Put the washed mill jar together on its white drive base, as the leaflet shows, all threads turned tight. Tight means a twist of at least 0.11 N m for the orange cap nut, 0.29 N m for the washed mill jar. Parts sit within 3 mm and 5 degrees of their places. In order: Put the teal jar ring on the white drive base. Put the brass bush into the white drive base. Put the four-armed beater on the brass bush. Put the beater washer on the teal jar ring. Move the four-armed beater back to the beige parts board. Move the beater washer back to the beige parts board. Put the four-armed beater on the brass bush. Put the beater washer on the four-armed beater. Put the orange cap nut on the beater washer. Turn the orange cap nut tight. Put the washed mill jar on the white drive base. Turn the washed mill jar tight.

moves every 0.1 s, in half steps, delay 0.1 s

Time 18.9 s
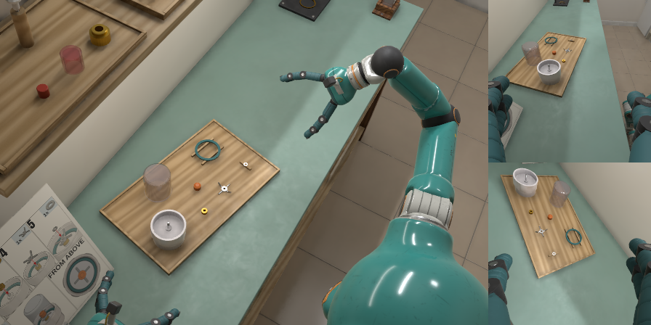C555 R552756474426567497460459582126t500425646i512574647m488574647e648769483 L470767353535547581591504458126t500575645i512426647m488426647e493785265

hold
B500498505
B499493516
B497487532
B496481547
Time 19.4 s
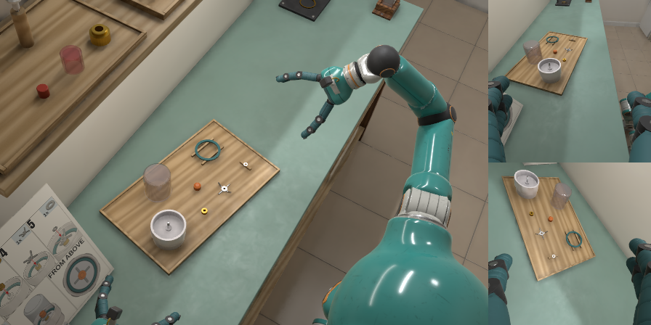C555 R547756473426567494456459580126t500425646i512574647m488574647e643769486 L471768349532546583593504463126t500575645i512426647m488426647e498785262

B496476559
B496473566
B496471570
B496471571
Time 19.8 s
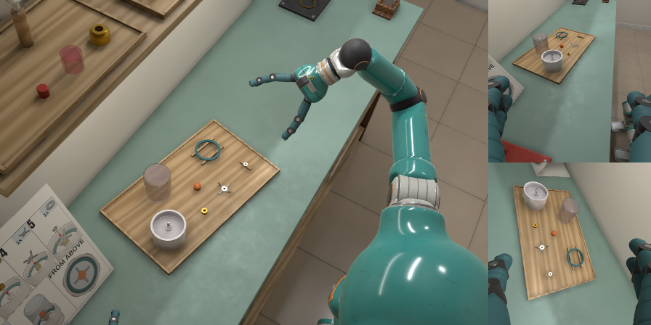C555 R533756469428567482444459572126t500425646i512574647m488574647e628769496 L478767334518547587598504478126t500575645i512426647m488426647e516785254

B496473566
B496477557
B496482545
B497487531
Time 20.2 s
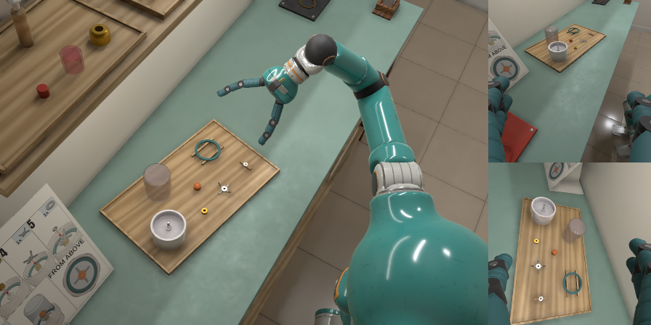C555 R517756462433567468431459559126t500425646i512574647m488574647e601769508 L490767318500547588600504498126t500575645i512426647m488426647e546785246

B499493516
hold
hold
hold
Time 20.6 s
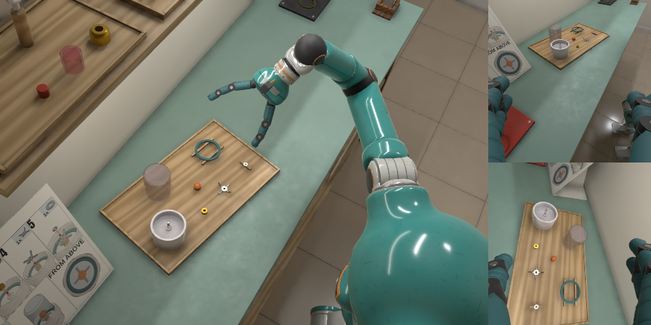C555 R514756460434567466429459557126t500425646i512574647m488574647e597769509 L492767316497547588600504501126t500575645i512426647m488426647e550785246

hold
hold
hold
hold
R491520513510498497500t500506500i500494500m500494500 L489510523504498500500t500494500i500506500m500506500
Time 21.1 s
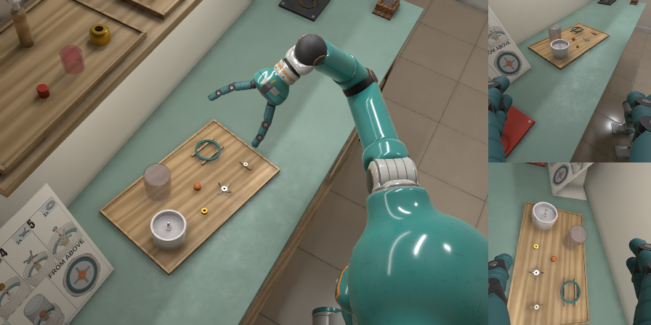C555 R514756460434567466429459557126t500425646i512574647m488574647e597769509 L492767316497547588600504501126t500575645i512426647m488426647e550785246

R482542527521498496500t500512500i500488500m500488500 L477522552509496500500t500490501i500508501m500508501
R477562539529496494500t500511500i500489500m500489500 L469534576511496499500t500493503i500505502m500505502
R475574544536494491500t500509499i500490499m500490499 L469540588513494500500t500500499i500501500m500501500
R474582547538492487500t500507500i500489500m500489500 L473544592515494499500t500499499i500503499m500503499
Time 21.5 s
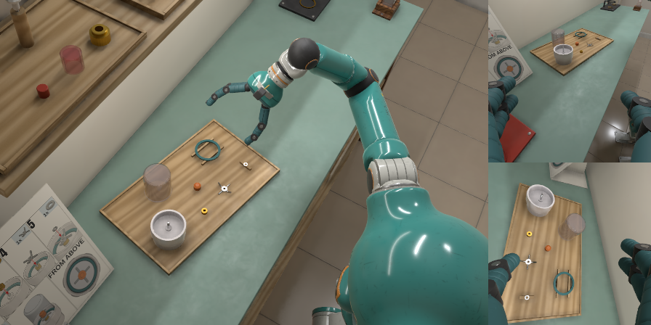C555 R511763465436573474427454550110t500436646i512563647m488563647e598769509 L488772326496542591600503503118t500567647i512432648m488432648e547790251

R478584545542488485500t500506500i500489500m500489500 L476546593515492499500t500500498i500502499m500502499
R481586541545486482500t500506500i500495500m500495500 L480550593515492499500t500497499i500502499m500502499
R483586538545484479500t500507500i500496500m500496500 L486552592513492500500t500497500i500503500m500503500
R486584534546480476500t500501500i500499500m500499500 L493556591513490500500t500494502i500505501m500505501
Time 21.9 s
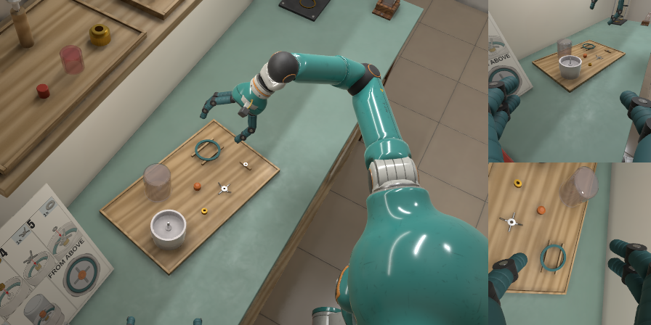C555 R506782475447584493418451529091t500444646i512552647m488552647e598765509 L482781346492532594600502508115t500567646i512435647m488435647e544800260

R489582531545478475500t500503501i500493500m500493500 L499556590513490500500t500484503i500513502m500513502
R491568522540480477500t500500499i500498500m500498500 L509560588513490500500t500499500i500501500m500501500
R494548514531482482500t500503500i500498500m500498500 L512558581512490501500t500493500i500506500m500506500
R499526507517490489500t500512500i500492500m500492500 L516550566509492500500t500507497i500494498m500494498
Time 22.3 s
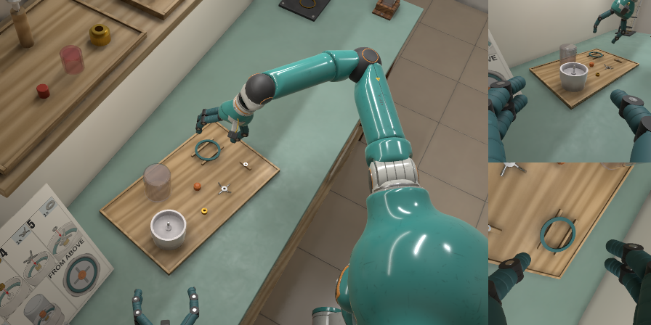C555 R504799482462591515408461500083t500447646i512547647m488547647e594748507 L482793366486523596599501515095t500556648i512444648m488444648e545812271

Rt500502500i500501500m500501500 L513536547506494499500t500505498
R500502500 L509520527504496500500i500495499m500495499
L505506509
hold
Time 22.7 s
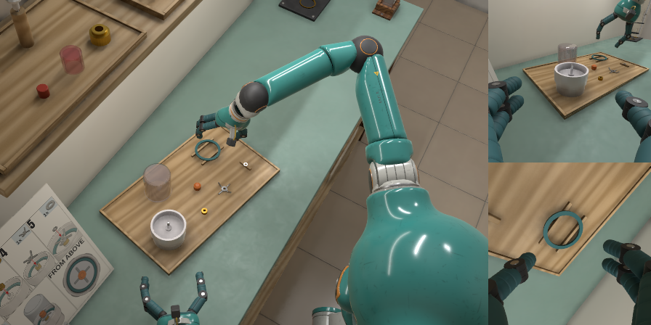C555 R504803484465592520406466494077t500452646i512546647m488546647e591738504 L484801377481517597598500519106t500562645i512439647m488439647e548819276

Lt500501500
hold
hold
Le495490489
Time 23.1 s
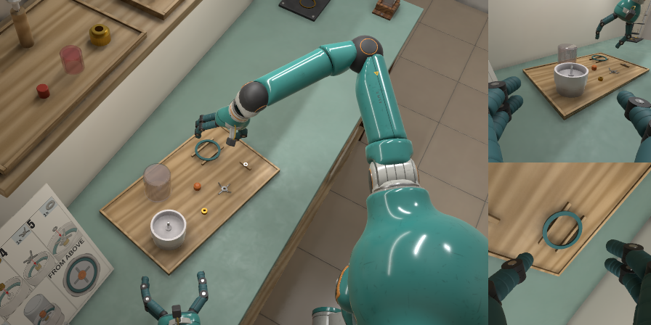C555 R504802484465592520406466494081t500450646i512548647m488548647e591738504 L485801377481517597598500519108t500563645i512438647m488438647e549819276

L498500501e485466467
L499498503e478446453
Le477438451
L503500501e478438457
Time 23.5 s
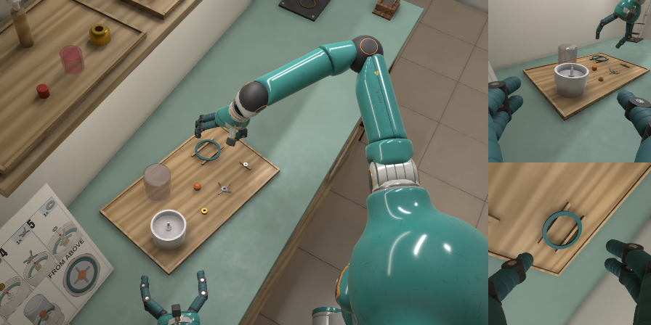C555 R504802484465592520406466494081t500450646i512548647m488548647e591737504 L484801377481517597598500519108t500563645i512438647m488438647e546813270

L501498502e477440464
Le478442471
Le481444476
Le485452483
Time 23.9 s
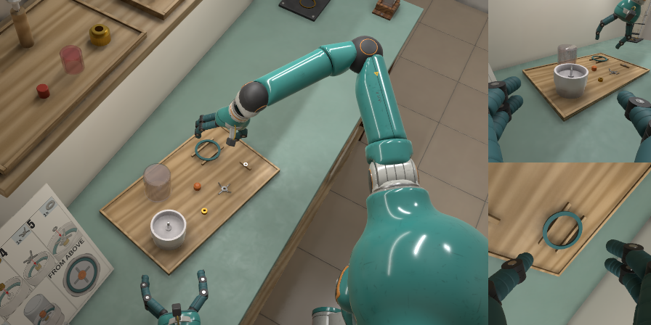C555 R504802484465592520406466494081t500450646i512548647m488548647e591738504 L484801377481517597598500520108t500563645i512438647m488438647e541800262

hold
hold
hold
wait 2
R501500502
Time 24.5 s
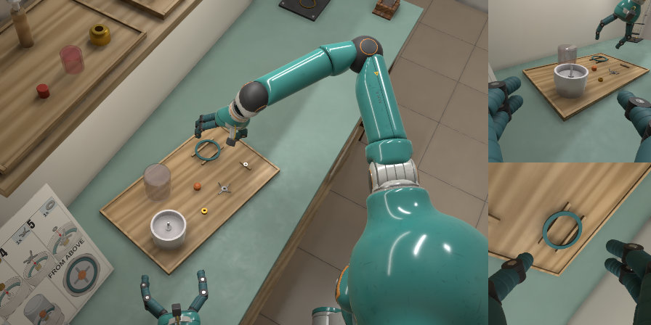C555 R504802484465592520406466494081t500450646i512548647m488548647e591738504 L484801377481517597598500520108t500563645i512438647m488438647e540794260

Re500526509
Re498548514
Re497560515
R503502501e496570513
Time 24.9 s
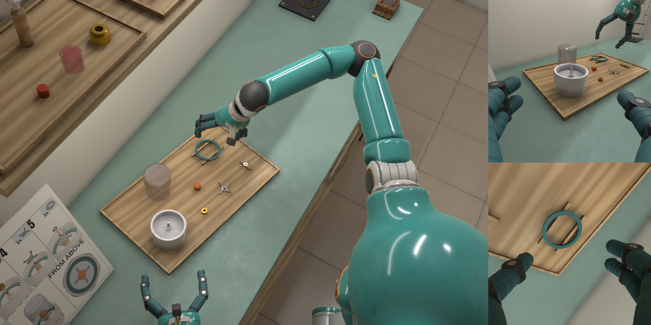C555 R504802484465592520406466494081t500450646i512548647m488548647e591743506 L484801377481517597598500520108t500563645i512438647m488438647e540794260

R503502501e495578512
Re492566506
R500502500
hold
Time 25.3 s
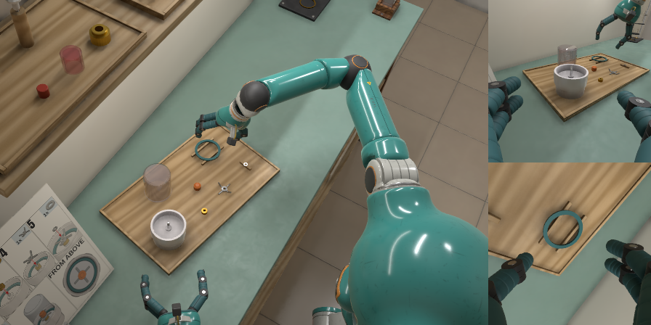C555 R504802484465591520406465494081t500450646i512548647m488548647e590758508 L484801377481517597598500520108t500563645i512438647m488438647e540794260

hold
R485514505495488491500
R469530514491474478500
R467540515486466464500e436548485
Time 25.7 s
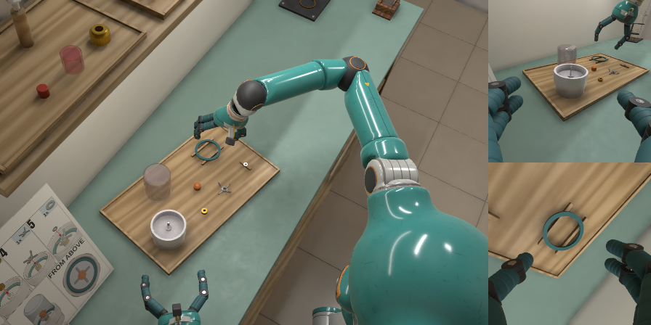C555 R502804484468593516405470489081t500450646i512548647m488548647e589759508 L485801377481517597598500520108t500563645i512438647m488438647e540794260

R477542507483466457500e421558477
R487546502484472459500
R494544501488480468500
R498526501494490483500
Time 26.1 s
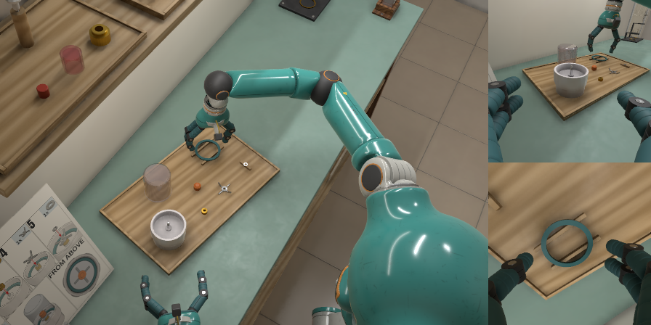C555 R498814486495600501405496469081t500450646i512548647m488548647e574770504 L484801377481518597598500520108t500563645i512438647m488438647e540794260

R500510500
hold
hold
R500510500503500501500
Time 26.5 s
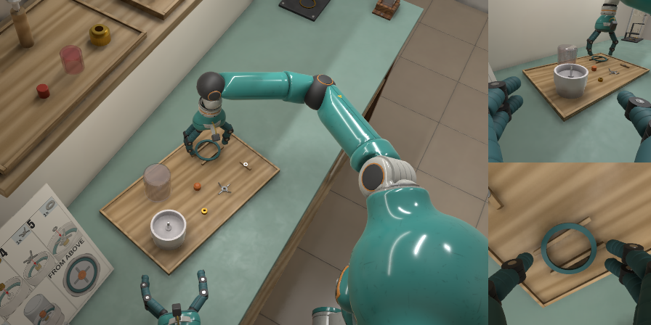C555 R498816485500600500406500466081t500450646i512548647m488548647e570772502 L484801377481517597598500520108t500563645i512438647m488438647e540794260

R498520501505500502500
R498520501
R498514501
hold
